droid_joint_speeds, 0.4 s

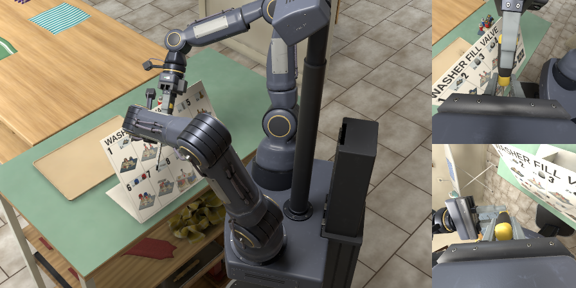R joints 2 8 8 106 27 66 -5, 393 -85 322, 0 72 -70, -1 -70 -72, 29. L joints -23 20 3 106 26 48 -81, 394 -49 293, -1 -67 -74, -100 1 0, 26. Torso joints 585. Base. Camera -93 1092 1383, 20 -70 -68, -97 -25 -2

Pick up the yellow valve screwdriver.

[-0.01, -0.01, 0.00, 0.01, -0.01, -0.02, 0.00, 1.00, 0.00, 0.00, 0.00, 0.00, 0.00, 0.00, 0.00, 0.58, 0.000, 0.000, 0.000, 0.000]
